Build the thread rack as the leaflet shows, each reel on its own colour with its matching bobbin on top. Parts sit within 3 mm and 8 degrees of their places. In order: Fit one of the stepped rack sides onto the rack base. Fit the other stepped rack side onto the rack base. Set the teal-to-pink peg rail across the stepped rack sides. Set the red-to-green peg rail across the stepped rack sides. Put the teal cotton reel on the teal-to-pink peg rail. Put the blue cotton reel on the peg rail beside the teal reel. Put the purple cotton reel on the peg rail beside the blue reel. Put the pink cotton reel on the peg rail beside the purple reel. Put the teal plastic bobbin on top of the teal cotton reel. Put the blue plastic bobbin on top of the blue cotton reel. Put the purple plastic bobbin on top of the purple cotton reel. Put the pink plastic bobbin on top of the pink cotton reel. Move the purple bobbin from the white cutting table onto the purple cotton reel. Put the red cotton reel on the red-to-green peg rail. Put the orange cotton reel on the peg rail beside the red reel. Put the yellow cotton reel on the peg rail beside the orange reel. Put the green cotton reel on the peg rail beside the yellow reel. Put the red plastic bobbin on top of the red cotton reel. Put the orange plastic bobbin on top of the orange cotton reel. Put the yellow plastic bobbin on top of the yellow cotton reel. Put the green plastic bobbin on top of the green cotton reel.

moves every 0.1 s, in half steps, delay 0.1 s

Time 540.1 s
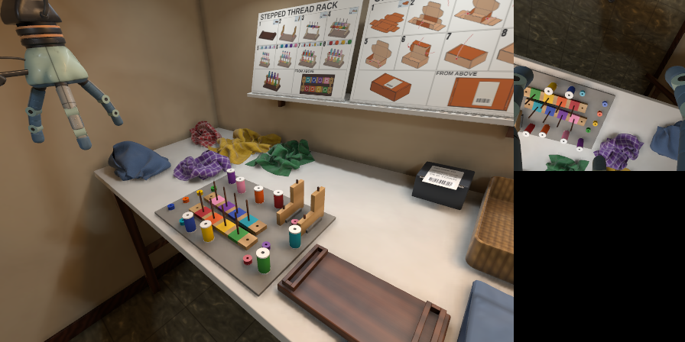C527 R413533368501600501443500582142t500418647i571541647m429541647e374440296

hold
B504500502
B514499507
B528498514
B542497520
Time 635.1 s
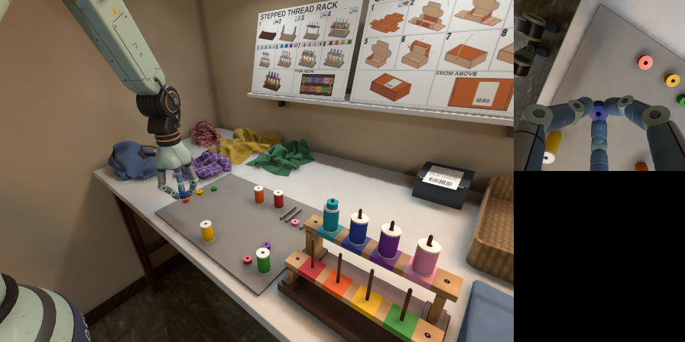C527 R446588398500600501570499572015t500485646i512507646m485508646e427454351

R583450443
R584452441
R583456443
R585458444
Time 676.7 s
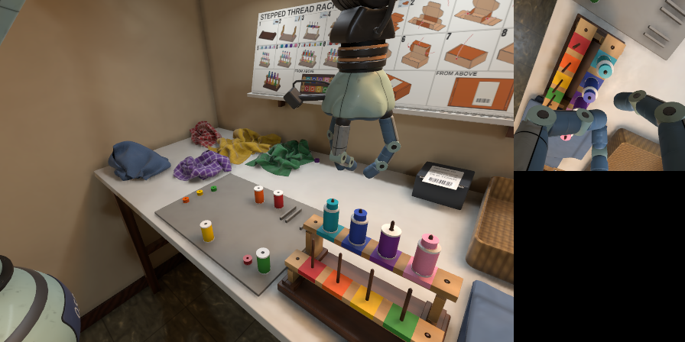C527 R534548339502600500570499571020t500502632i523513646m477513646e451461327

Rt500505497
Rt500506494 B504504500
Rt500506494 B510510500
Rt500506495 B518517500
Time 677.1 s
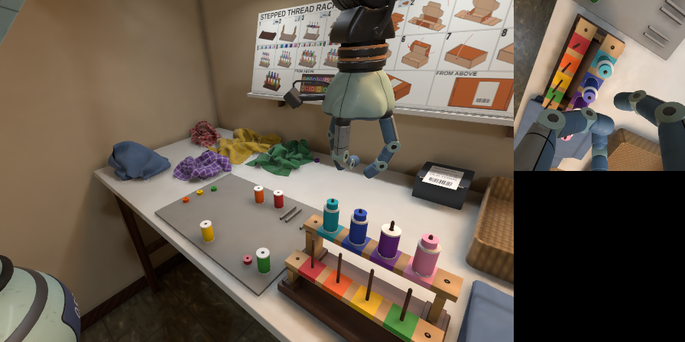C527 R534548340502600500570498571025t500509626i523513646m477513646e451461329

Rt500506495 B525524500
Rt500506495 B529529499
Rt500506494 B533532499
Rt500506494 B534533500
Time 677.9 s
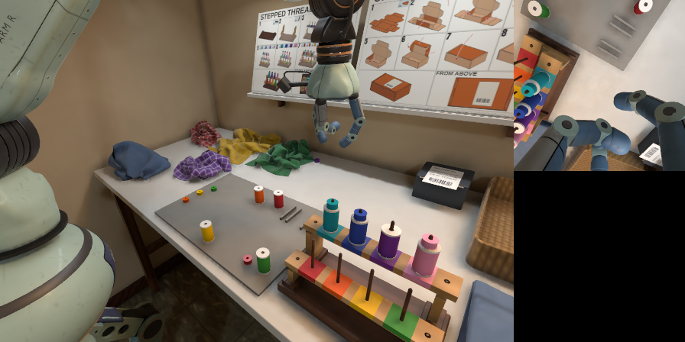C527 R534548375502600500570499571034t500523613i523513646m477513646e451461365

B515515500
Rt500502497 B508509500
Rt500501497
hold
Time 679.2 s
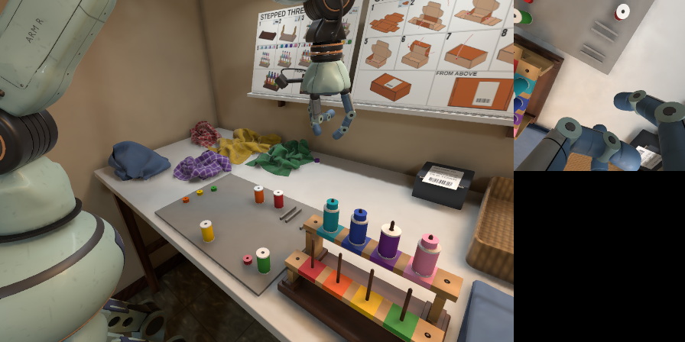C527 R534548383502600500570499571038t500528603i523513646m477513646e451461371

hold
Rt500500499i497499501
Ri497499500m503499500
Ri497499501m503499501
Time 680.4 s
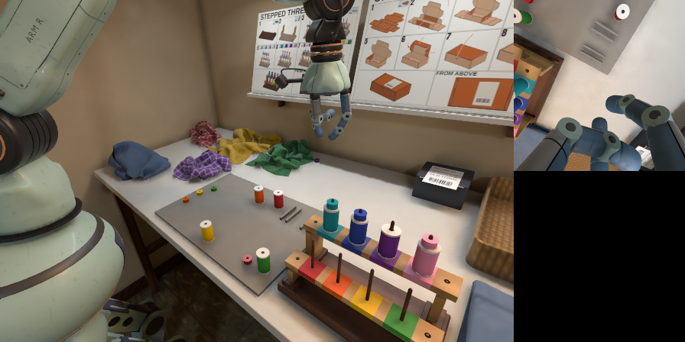C527 R534548383502600500570499571024t500528602i513508648m486509648e451461371

R504512520501500498500i497498499m504497499
R508524541503500497500
R513538565508500493500t500500499m502499499
R517548580511500490500
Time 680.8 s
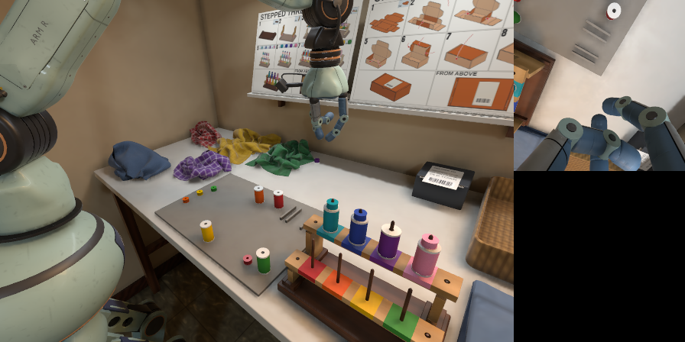C527 R536553391505600503570495571019t500528603i511506647m489506647e452463374

R520554588512500488500t500500499
R519554590514500484500t500499500
R518556591516498483500t500499500
R519554590516498483500
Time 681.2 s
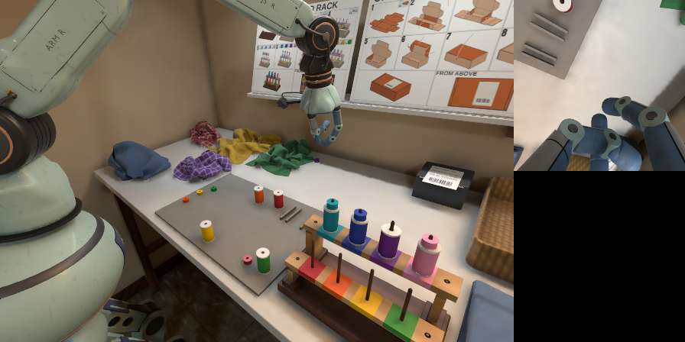C527 R540565411514598513569481570018t500527602i511506647m490506647e455468381

R519556590519500482500t500500499
R520556592519500482500t500500498
R521554590519500482500
R520556592517500481500t500500499
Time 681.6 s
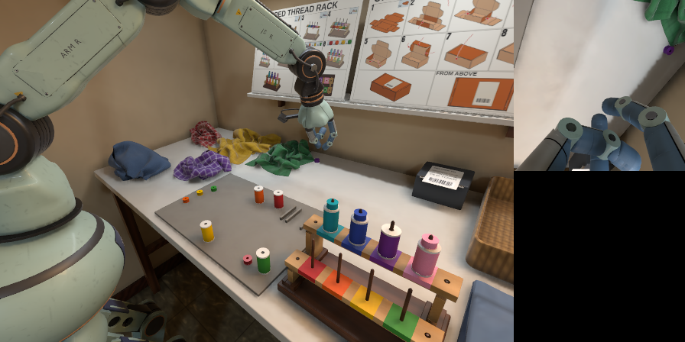C527 R545577431526593525565464567018t500527600i511506647m490506647e458476388

R519554590517498481500
R521554590516498483500
R525554592515500485500t500499499
R525552592515500485500
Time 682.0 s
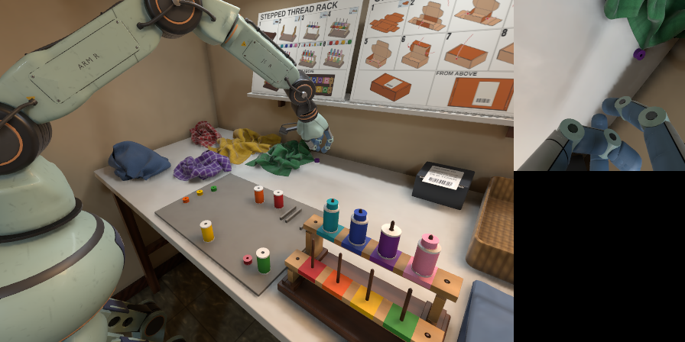C527 R549588451536586535560450562018t500527600i511506647m490506647e461487396

R525550590515500487500
R525548590511500490500t500500499
R525546586t500500498
R525538577t500500499
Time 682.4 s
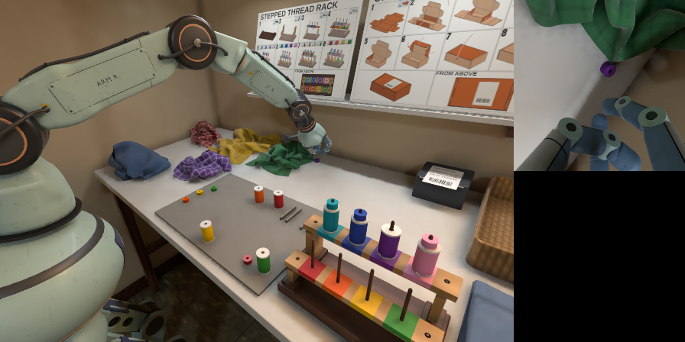C527 R554598470541581541556442558017t500527598i511506647m490506647e464505405

R520528557
R514520541t500501501
R508510521t500501502
R503504508501500498500t500501501
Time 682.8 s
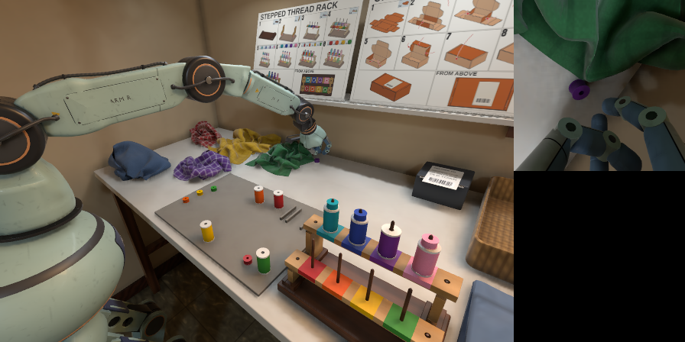C527 R557603480541581542556441558018t500527598i511506647m490506647e464520409

Rt500499499
Rt500499500
Rt500499500
R500508500t500500499
R500518500501498498500
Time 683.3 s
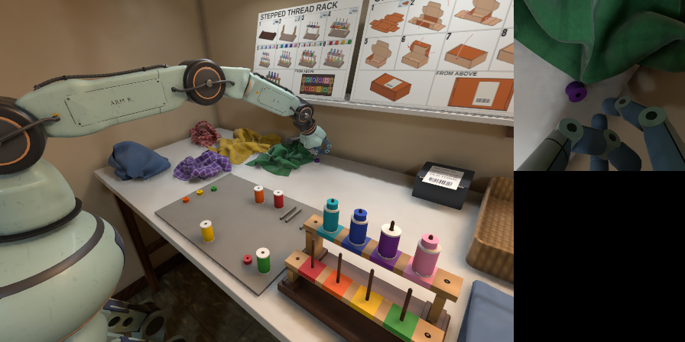C527 R558603480542581542556441558017t500526599i511506647m490506647e464521409

R498524499t500500499
R499522497t500500501
R495516496
R491510491t500501502
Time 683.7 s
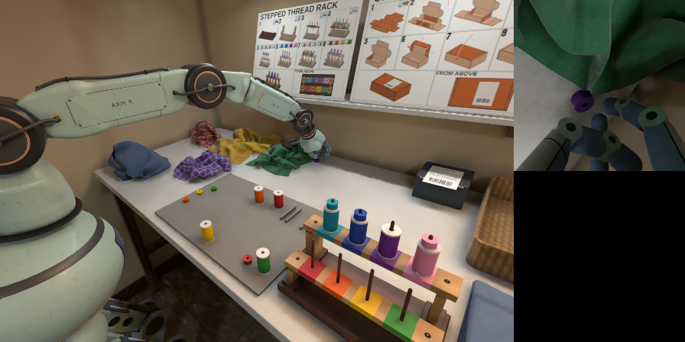C527 R557608480542580543555440558017t500527598i511506647m490506647e465523409

R488504488t500501501
R485502485t500500499
R483500479t500499500
R478500475499496502500t500499500
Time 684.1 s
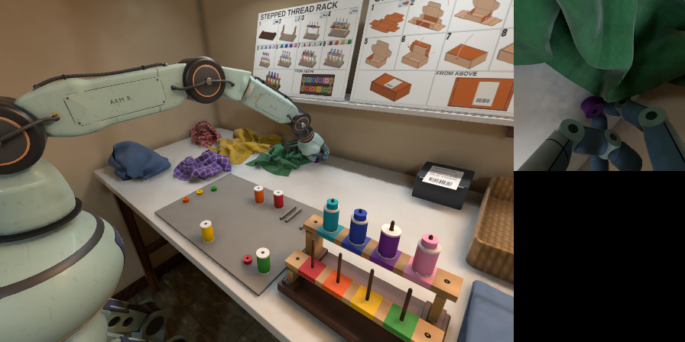C527 R554609477542580543555440558018t500527598i511506647m490506647e464516408

R475500467499488502500t500499499
R474500460499478502500t500500498
R473498453494472504500t500500499
R474498451490470509500
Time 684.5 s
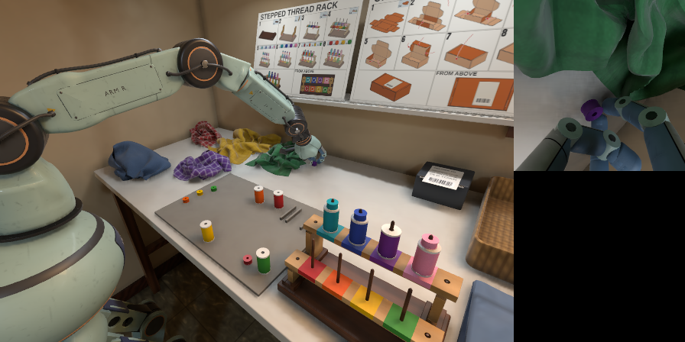C527 R549609469536581546549441565017t500526597i511506647m490506647e465507404

R477498448487470510500t500501501
R478500446488472508500t500501502
R480500447488480508500t500501502
R481500445486486507500
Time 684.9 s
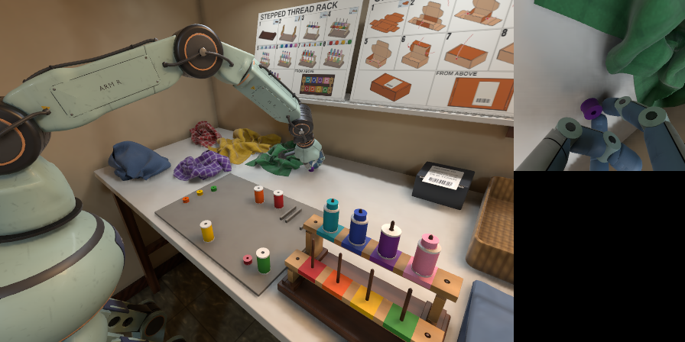C527 R544609458523586545537450578018t500527599i511506647m490506647e467503398

R482498446486488507500t500499499
R484498447486488507500t500499500
R486498452487490505500t500499500
R489500462489492504500t500500499
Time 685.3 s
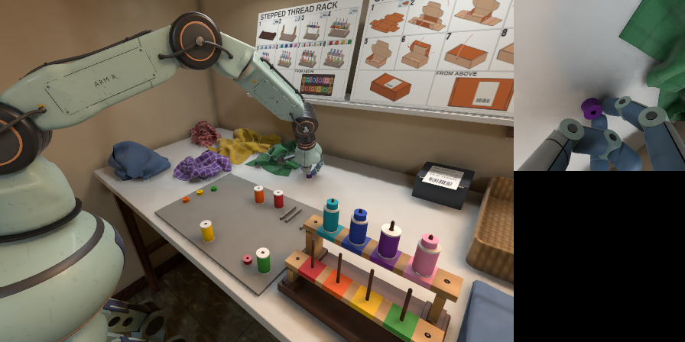C527 R540608446515591538531459586017t500527599i511506647m490506647e467498395

R490500469492494503500
R493500477495496502500
R497498488
R500500496497500501500t500500501
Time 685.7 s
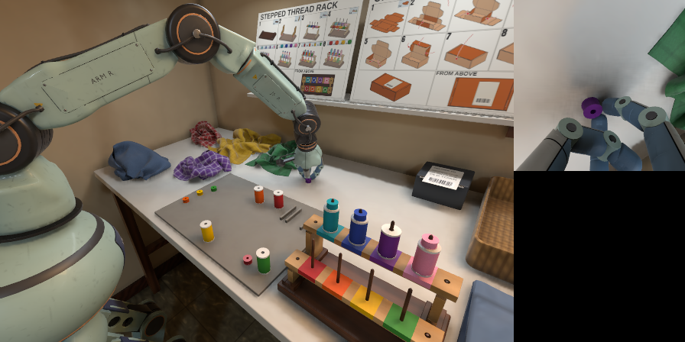C527 R538608440512593534528464589018t500527598i511506647m490506647e467496393

Rt500501502
Rt500500501
R499498502t500500499
R501490503495502502500t500499500
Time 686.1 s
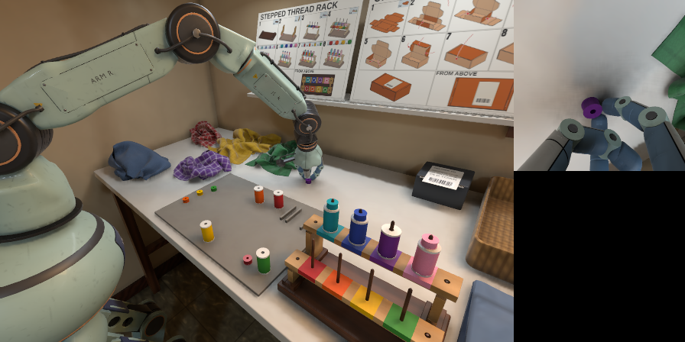C527 R538608440512594533529465589018t500527599i511506647m490506647e467497393

R500480504487506505500t500499499
R500478504484506506500
R500480500487506505500t500500499
R501488498492504503500
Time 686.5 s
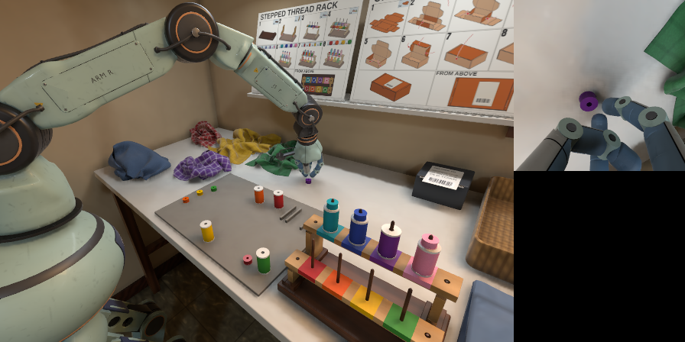C527 R538605440510596524533474591017t500526598i511506647m490506647e466496396

hold
Rt500501501
Rt500501502
R500500500497502501500t500491523i504502500m496503500
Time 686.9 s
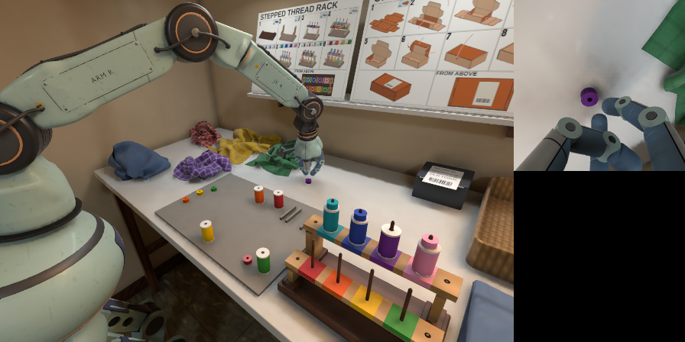C527 R538604440510597522534476591018t500527599i511506647m490506647e466496396

R498500499495504502500t500456545i512507500m488507500
R498500499491506505500t500453541m488507500
R499500497489506506500t500460525
R501500498489508504500t500480508
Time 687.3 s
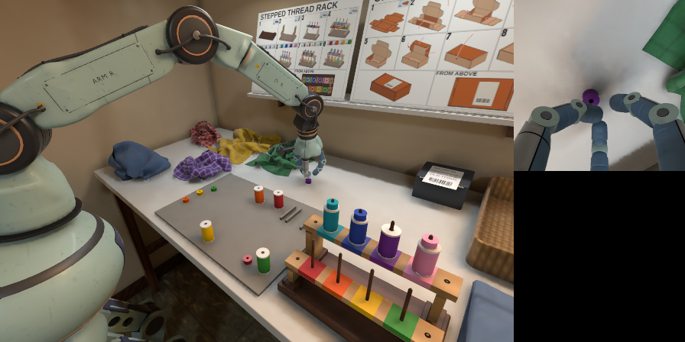C527 R538604439507599515538483591027t500483643i521512647m479512646e466498397

R500498500489508504500t500491503
R498500499489506506500
R498500499489506506500
R501500498489508504500t500499500
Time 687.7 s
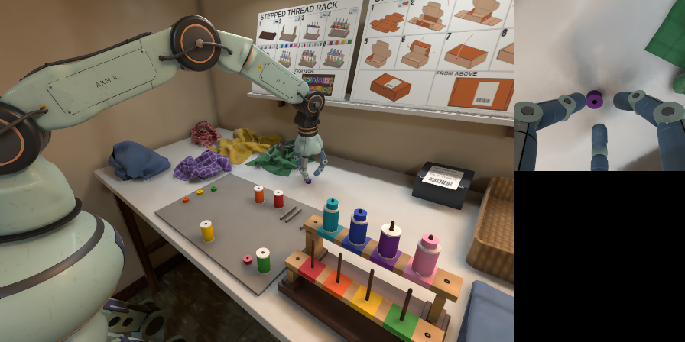C527 R538603439505600507544492590035t500475646i522513647m478513647e466502399

R499500497489508506500
R499500497489508506500
hold
hold
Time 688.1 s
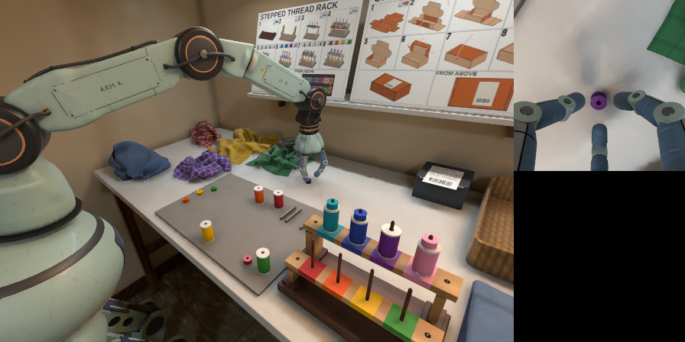C527 R538604438502600500548499588036t500474646i522513647m478513647e467506401

hold
R500512500t500505500i495497500m504497500
R501522498
R500524500t500505500m504497500
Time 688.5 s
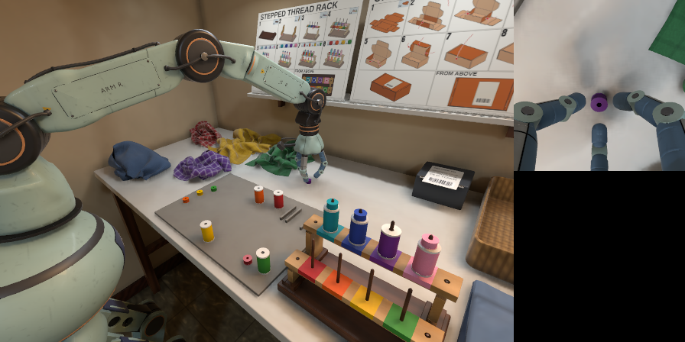C527 R538606438502600500548499588029t500478647i520511647m480511647e467508401

R500516500t500505500i495497500m504498500
R500510500t500505500i495497500m504498500
Rt500505500i495497500m504498500
Rt500505500i495497500m505498500
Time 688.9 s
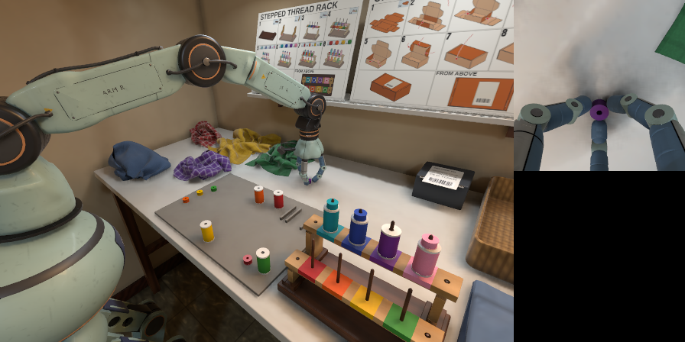C527 R538608438502600500548499588019t500483647i515508647m484509647e467509401

R500496500t500503500i497499500m505497500
R502482496t500502499i495497498m504498498
R502464490t500505497i491495494m508495495
R503448469500502500500t500508495i487493492m511493493
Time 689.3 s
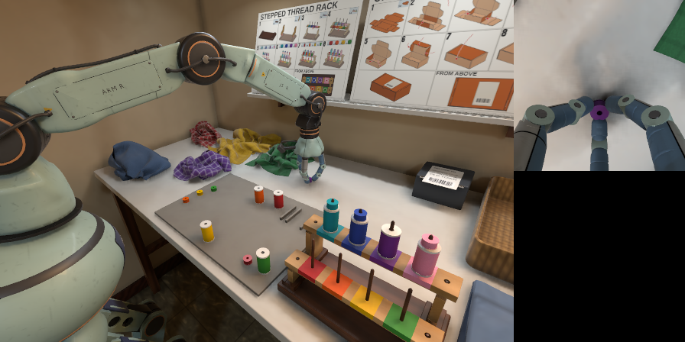C527 R538604437502600500548499588016t500484647i514507647m485508647e467506400

R504442443i488494493m511494494
R506440424500504500500
R505440415499506502500i490494494
R506444413499506502500
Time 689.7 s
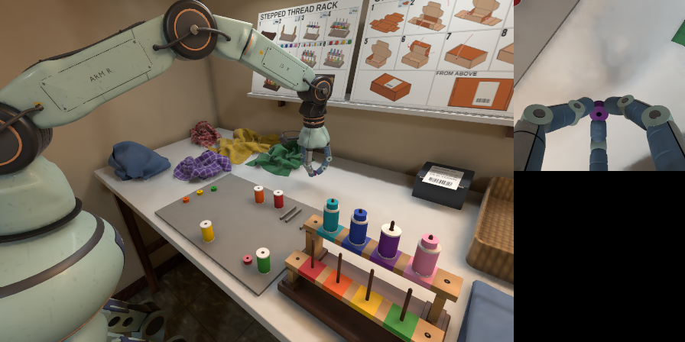C527 R539592423502600500551499586015t500485646i513507646m485507646e466492392

R508446409499506502500
R506450408500508500500
R507450407500508500500
R506452408499506502500
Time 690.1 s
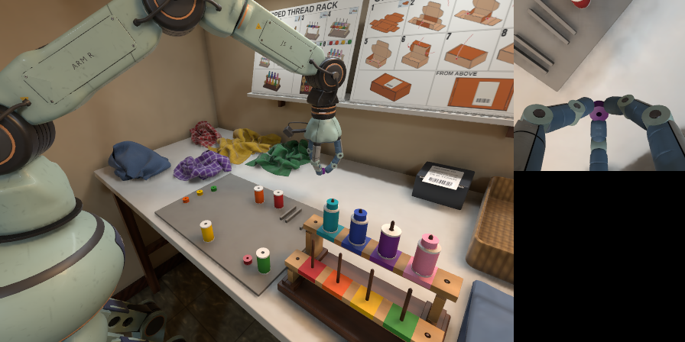C527 R541580403502600501555498583015t500485646i513507646m485508646e464481382

R507454407497508501500
R507458405498508499500
R508460405500508500500
R508464403499508502500
